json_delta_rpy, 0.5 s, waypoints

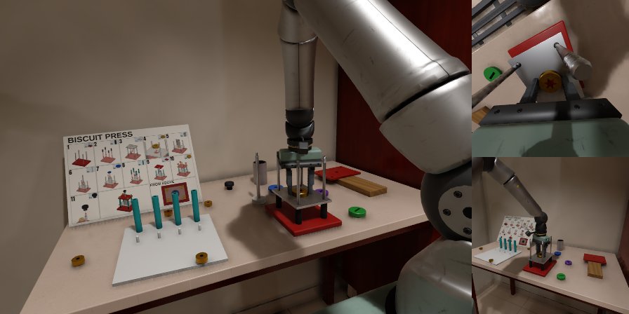R 533 -95 89, 0 0 -100, 37 93 0, 47. Base. Camera -114 316 387, 92 -31 -24, -34 -94 -6

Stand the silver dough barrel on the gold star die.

{"arm": {"position": {"x": -0.1, "y": 0.0, "z": 13.0}, "grip": 0.54}, "base": {"forward": 0.0, "left": -0.1, "turn_left": 0.0}}
